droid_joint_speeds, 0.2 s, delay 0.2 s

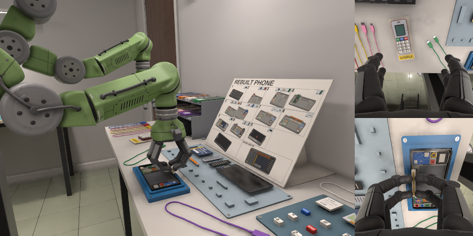R joints -16 -27 51 80 134 129 -31, 397 -107 32, 0 0 -100, -100 -1 0, 3, tips 18 -9 130, 18 9 130, -18 9 131, -18 -10 130. L joints 15 -31 86 60 65 -154 140, 432 289 173, 0 0 -100, 0 -100 0, 126, tips 18 74 147, 18 -74 147, -18 -74 147, -18 74 147. Torso joints 734. Base. Camera 207 -693 303, 34 92 -19, 93 -36 -5

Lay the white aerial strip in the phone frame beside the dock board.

[0.00, 0.01, -0.07, 0.00, 0.06, -0.09, 0.06, 1.00, 0.000, 0.000, 0.000, 0.000, 0.000, 0.000, 0.000, 0.000, 0.000, 0.000, 0.000, 0.000, 0.00, 0.00, 0.00, 0.00, 0.00, 0.00, 0.00, 0.00, 0.000, 0.000, 0.000, 0.000, 0.000, 0.000, 0.000, 0.000, 0.000, 0.000, 0.000, 0.000, 0.000, 0.000, 0.000, 0.00]
